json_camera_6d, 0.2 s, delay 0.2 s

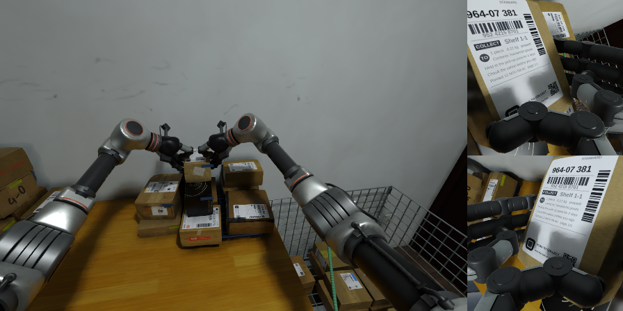R -130 1 739, -79 38 48, 60 31 74, 36, tips 0 25 98, 23 79 144, 0 79 145, -23 79 144. L -145 3 737, 68 27 68, 72 -41 -56, 37, tips 0 -24 98, 23 -79 144, 0 -79 145, -23 -79 144. Base. Camera 637, 0 -89 -46
{"right": {"position": [-0.130, 0.001, 0.739], "rotation": [-0.131, -0.874, 0.469, 0.600, 0.306, 0.739], "gripper": 0.036, "thumb": [0.000, 0.025, 0.098], "index": [0.023, 0.079, 0.144], "middle": [0.000, 0.079, 0.145], "ring": [-0.023, 0.079, 0.144]}, "left": {"position": [-0.145, 0.003, 0.737], "rotation": [-0.125, -0.872, 0.473, 0.724, -0.406, -0.558], "gripper": 0.037, "thumb": [0.000, -0.024, 0.098], "index": [0.023, -0.079, 0.144], "middle": [0.000, -0.079, 0.145], "ring": [-0.023, -0.079, 0.144]}, "base": [0.000, 0.000, 0.000]}

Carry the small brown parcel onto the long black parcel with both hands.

{"right": {"position": [-0.116, 0.002, 0.741], "rotation": [-0.128, -0.870, 0.477, 0.585, 0.322, 0.744], "gripper": 0.032, "thumb": [0.000, 0.024, 0.097], "index": [0.023, 0.074, 0.147], "middle": [0.000, 0.074, 0.147], "ring": [-0.023, 0.074, 0.147]}, "left": {"position": [-0.159, 0.005, 0.735], "rotation": [-0.124, -0.871, 0.474, 0.714, -0.410, -0.567], "gripper": 0.032, "thumb": [0.000, -0.024, 0.097], "index": [0.023, -0.074, 0.147], "middle": [0.000, -0.074, 0.147], "ring": [-0.023, -0.074, 0.147]}, "base": [0.000, 0.000, 0.000]}
